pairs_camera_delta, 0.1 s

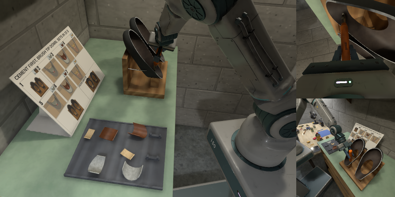R 54 -231 945, -5 4 100, -97 -24 -4, 25. Camera 665, 4 -75 -66

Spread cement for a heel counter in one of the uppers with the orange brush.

position x=+8 y=+1 z=+1 rotation rx=+0.0 ry=-0.1 rz=+0.0 grip=-25
